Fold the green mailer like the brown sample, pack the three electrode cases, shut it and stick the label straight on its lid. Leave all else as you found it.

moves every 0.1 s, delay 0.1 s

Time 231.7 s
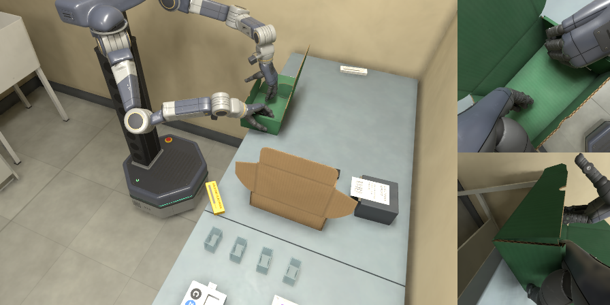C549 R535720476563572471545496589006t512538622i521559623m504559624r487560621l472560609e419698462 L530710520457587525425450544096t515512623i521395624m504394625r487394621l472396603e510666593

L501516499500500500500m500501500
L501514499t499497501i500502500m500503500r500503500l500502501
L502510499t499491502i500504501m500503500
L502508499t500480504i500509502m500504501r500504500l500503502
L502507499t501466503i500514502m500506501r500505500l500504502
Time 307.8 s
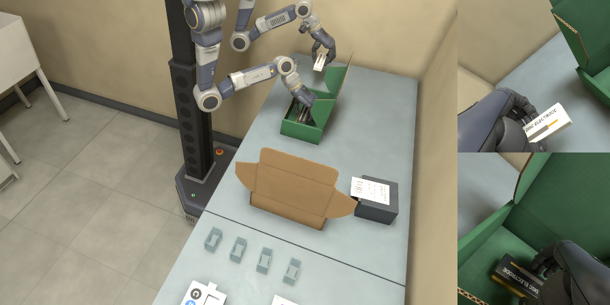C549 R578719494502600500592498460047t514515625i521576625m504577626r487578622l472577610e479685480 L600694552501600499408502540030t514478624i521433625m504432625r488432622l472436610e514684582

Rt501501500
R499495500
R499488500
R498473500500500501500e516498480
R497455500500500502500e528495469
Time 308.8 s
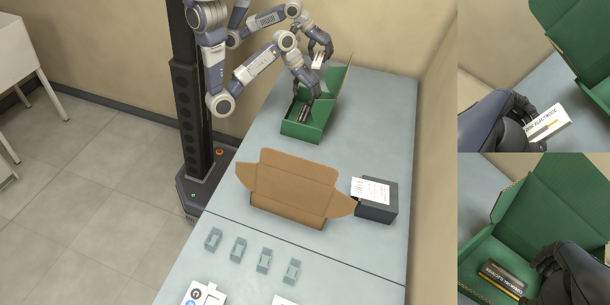C549 R570691490496600502593505464048t515515624i521578625m504579626r487579622l472581610e489683469 L595686546520598500410518539030t514478624i521433626m504432625r488432622l472436610e501681583

R475490472500487492500 L483484467499498486500t502473492
R480495473499488492500 L488493470500498491500
R480497470498488493500 L489497468500499493500
R474497462498485491500 L487505458500500497500
R470497455498482489500 L485513450500501502500
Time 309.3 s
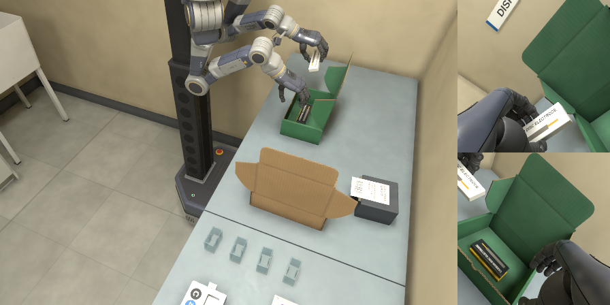C549 R556686474508600504599492487048t515515624i521578625m504579626r487579622l472581610e472682503 L586677527544590501416541537030t514478624i521432626m504432625r488432622l472436610e498680588

R472497459499481488500 L486519456500501508500
R477498465499481488500 L489523464501501513500e582502487
R487499472499480488500t500493500i500508500m500507500r500507500l500507500 L492527468501502517500e569495482
R505501480500476491500t500484500i500516500m500515500r500516500l501511498 L493531469500503521500e550492480
R523505484502475494500t500481500i500518500m500518500r500518499l501513496 L493539474500502522500
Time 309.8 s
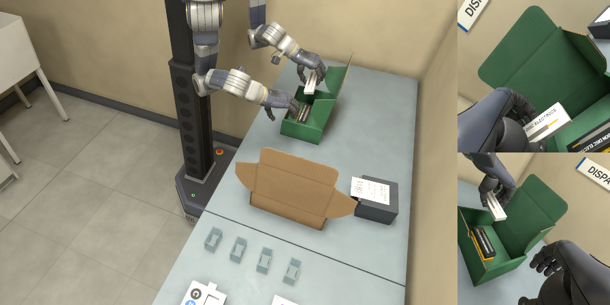C549 R545684453529595509593470522051t515514625i521580625m504580626r487580622l472583610e479684497 L580689503528596501411526539030t514478624i521432626m504432625r488432622l472436610e537683583

R540509485502479497500i500513500r500513499l500510497 L494547480499501518500
R551512485502483499500 L497546488499500511500
R554513487501485500500 L498533496
R554514488501487499500l500502499 L499519501
R554516490501487499500 L499510502
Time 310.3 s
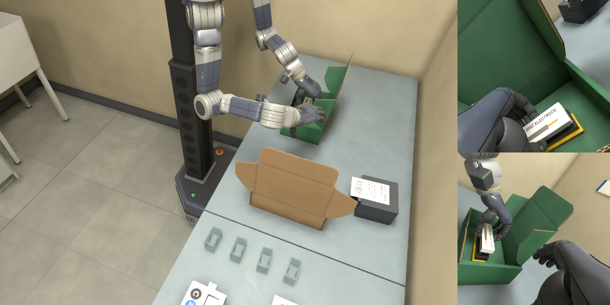C549 R567690445527593524576464554089t515495625i521599626m504598626r487599621l473597606e484681463 L577711493502600500408502540030t514478624i521432626m504432625r488432622l472436610e541683580

R551517493501486499500e542475464 L499505502t501485497i500508498m500504499r500503499
R543517498501486499500e546475476 Lt500499500i500501500m500501500r500501500
R537517503501485499500e546473482 L500500501t500501500i500499500m500499500r500498500l500498500
R531520515501486500500 Lt500502500i500497500m500497500r500497500l500497500
R525524532501489502500 Lt500503500i500496500m500496500r500496500l500495500
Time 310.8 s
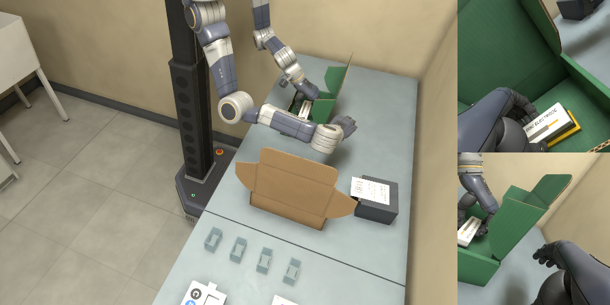C549 R593699442520592534558461572089t515495625i521599626m504598626r487599621l473599605e507667445 L577714493502600499408502540033t515480625i521432626m504432626r488432622l472435610e539683581

R519525545501491504500 Lt500506500i500492500m500493500r500492500l500490500
R514522551500493504500 Li500492500m500492500r500492500l500487500
R509520554500494503500 L499495502t500503500r500494500l500489500
R504519555501494502500 L499489501t501500500
R501513542501496502500 L500474501499500499500t501496500i500502500m500502500r500502500l500501499
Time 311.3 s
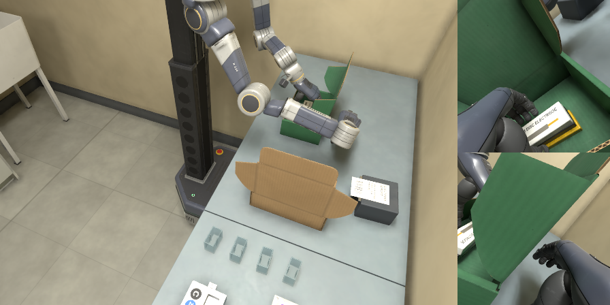C549 R602712466508592538546462580089t515495625i521599626m504598626r487599621l473599605e519665451 L577714494502600499408502540049t514486625i521422626m504422626r488422622l472421610e539683581

R499505519 L501456500498500496500
R499501504 L503445500497500492500i500501500m500501500r500505500l500505500e522493490
L504442500496500490500t500491498i500505499m501502499e524492489
L508443500495500490500t500496500i500504500m500504500r500503500l500504500e525490486
L512445499495500490500t500496500i500505500m500505500r500503500l500504500e526488484
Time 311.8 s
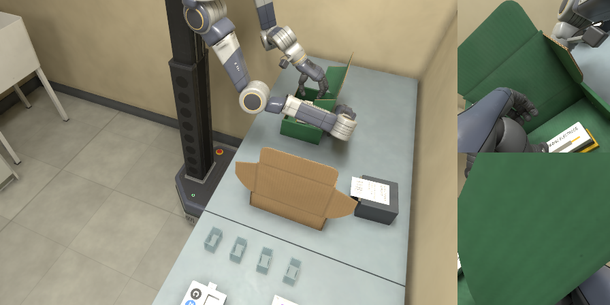C549 R602716477505592539544463582089t515495625i521599626m504598626r487599621l473599605e520667456 L579690493513599495409514539041t515480624i521424625m504424625r488426622l472424609e548680576

L515446498495500489500t500498500i500504500m500504500r500504500l500504500e527485483
L517446496495500489500t499500500i500501500m500501500e528483482
L520447494495501489500t500493498i500504499m500502499r500502500e527481482
L522450491495500489500t500499500i500502500m500503500e526479482
L528457491495500491500t501494499i500504499m500502500e523480488
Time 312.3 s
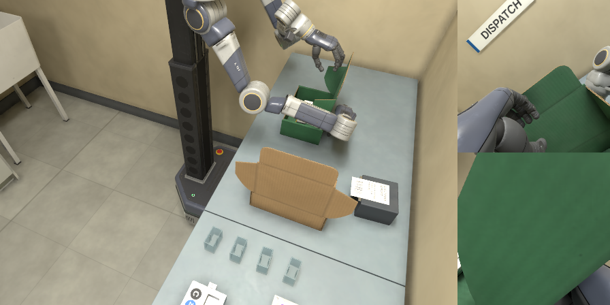C549 R603716477505592540544463581089t515495625i521599626m504598626r487599621l473599605e520667456 L591657491535592485415538537028t515474623i521431625m504429625r488431622l472429609e566669565

L537470493497500493500t501486497i499508498m500504499e519484498
L533483497498500496500t500499500i500501500m500501500
L516493500t499506501i500497501
Lm500499501
Lt500505501
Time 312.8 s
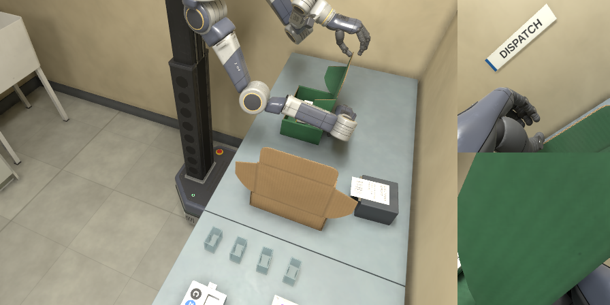C549 R603716477505592540544463581089t515495625i521599626m504598626r487599621l473599605e520667456 L605645488542589481419546535021t515470623i521434625m504432625r488431622l472429609e572664565

Lt500502501
hold
R499499501
L499500501
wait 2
L497510501t500499500r500502500l500502500
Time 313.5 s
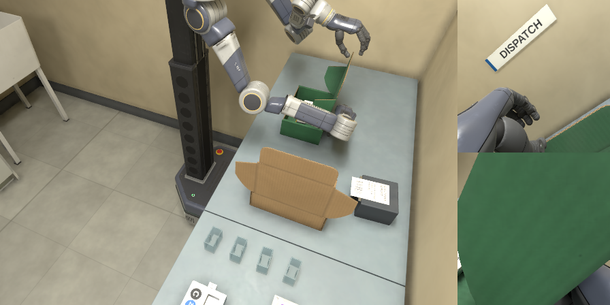C549 R602715477505592540544463581089t515495625i521599626m504598626r487599621l473599605e520667456 L605645488543589481419547535028t515475624i521432625m504432625r488431622l472429609e572664565

L496521500500501500500t501494499i500502500m500502500
L497525501t500498500l500502500
L497523502t500493498i500503499m500502499
L497514502t500501500i500501500m500501500
hold
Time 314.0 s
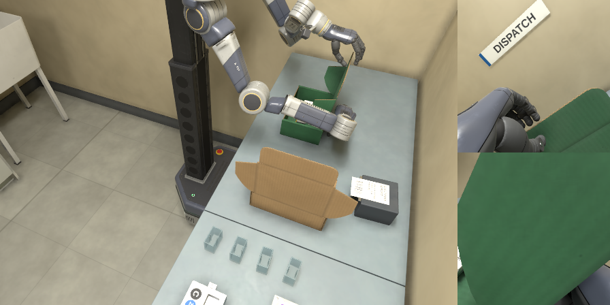C549 R602715477505592540544463581089t515495625i521599626m504598626r487599621l473599605e520667456 L604655488542589481419546536022t515471624i521434625m504434625r488433622l472431609e566670570

Li500499501
Lt500498500i500503500m500504500r500504500l500505500
Lt500497500i500505500m500505500r500505500
Li500505500m500505500r500505500l500505500
Lt500497501i500505500m500505500r500505500l500506500
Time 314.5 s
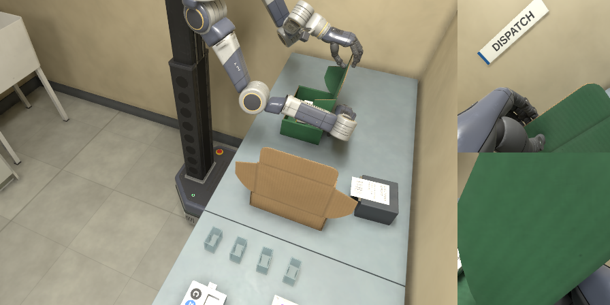C549 R602715477505592540544463581089t515495625i521599626m504598626r487599621l473599605e520667456 L603657488542589481419546536017t515469624i521438625m504438625r488437622l472435609e565671570

Li500505500m500505500r500505500l500506500
Lt500496500i500505500m500505500r500505500l500506500
Lt500495500i500505500m500505500r500505500l500506500
Lt500499500i500505500m500505500r500505500l501500500
Li500505500m500505500r500505500
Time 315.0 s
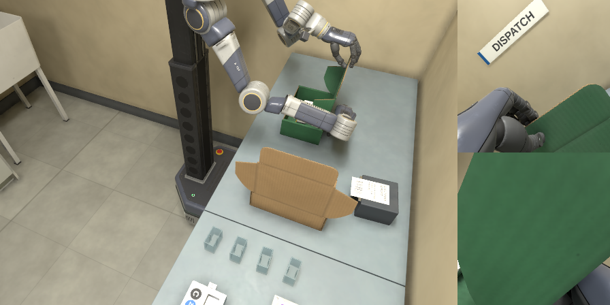C549 R602715477505592540544463581089t515495625i521599626m504598626r487599621l473599605e520667456 L603656488542589481419546536007t515467625i521445626m504445626r488444622l471442610e565671570

Lt500491497i500503498m500501499r500506500l501503499
Lt501483495i499506497m500501498l500502499
Lt502478492i499508496m500502498r500504498l500502499
L498500501499500498500r501505498l501502499
L492501504496499492500t502480492i500508497m501504498r501505497
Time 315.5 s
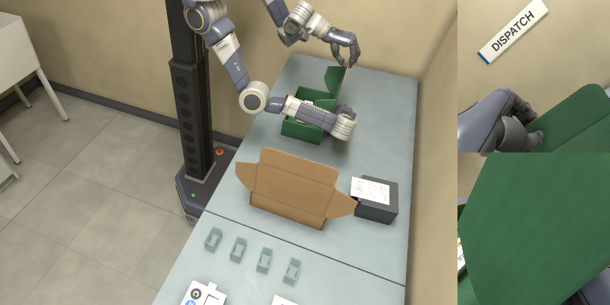C549 R602715477505592540544463581089t515495625i521599626m504598626r487599621l473599605e520667456 L603657488542589481419547536000t515464624i520448624m504448624r487448622l472442609e565671570

L485501508494499487500t502481493
L482503510493500485500e472519524
L482505509492500484500e465519527
L484507509492499484500
L486509508492499484500
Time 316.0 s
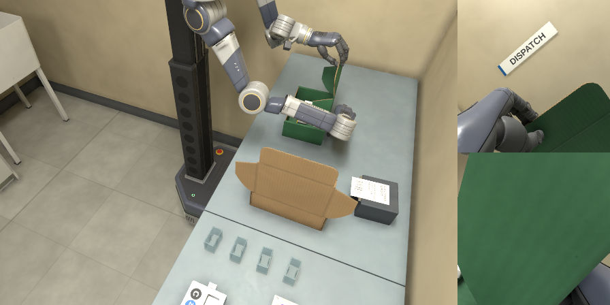C549 R602715477505592540544463581089t515495625i521599626m504598626r487599621l473599605e520667456 L596657491563572472434569530000t516463624i521448625m505448624r487449622l473442609e552679580

L489511507493500487500e420514518
L491508505494499490500e407506503
L493507503494499490500i499510496m500505498l500501500e413496494
L492513504495500489500e436490499
L489519506495500488500e466492512
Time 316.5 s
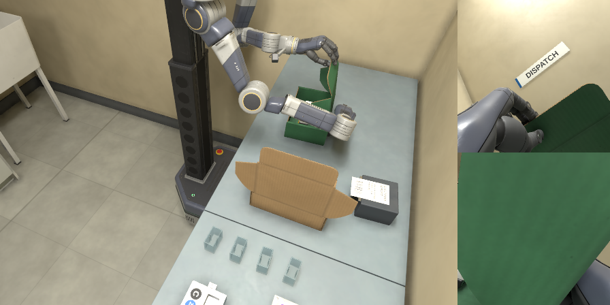C549 R602715477505592540544462581089t515495625i521599626m504598626r487599621l473599605e520667456 L591659494578552465452585521000t516462624i522447625m505448624r487448622l473442609e510683584

L489524506494500488500e489496517
L491528504494500490500t501486495i498511496m500506497r501506497l501502500e500498515
L496531502496500493500i498511495l500501500
L501530500497500495500
L502523500498500497500
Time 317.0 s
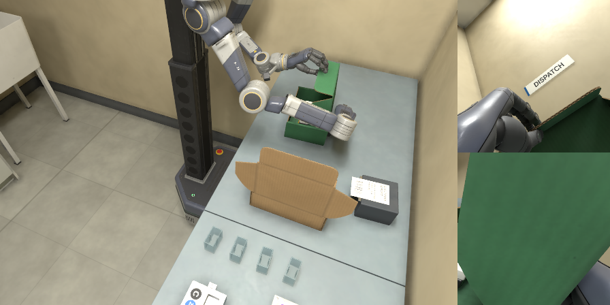C549 R602715477505592540544463582089t515495625i521599626m504598626r487599621l473599605e520666455 L586670495586533462470594514000t515462624i520448625m504448624r487449621l473444609e502681591

Lt502483493i500509496r501504498
L503504500502500505500
L504491500504500511500
L507482499506500515500t501492497i499505498m500503499r501502499
L510478497506500515500t500501500i499500500m500499500r500499500e492500483
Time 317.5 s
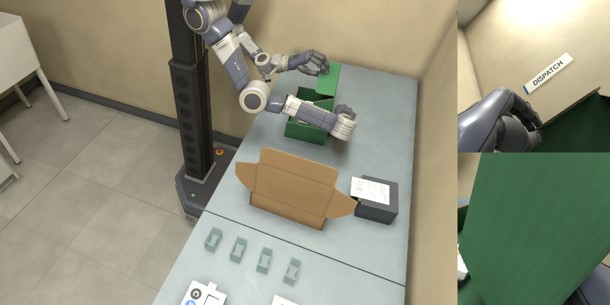C549 R602715477504592540544463582089t515495625i521599626m504598626r487599621l473599605e520666455 L587669495585538463465592516000t516462624i521447625m504447625r487448621l473444609e503681590

L510478496505500513500t500503500i499498500m500497500r500498500l500498500e498502479
L508480497505500511500t500504500i500497500m500496500r499496500l500497500e505503480
L503482499505501510500t500505500i500496500m500495500r500496500l500495500
L497481502505501510500t500508501i500491501m500491501r500488500l499490500
Rt500501499 L491479504505500511500t500508501i500490501m500491501r500488500l500492500
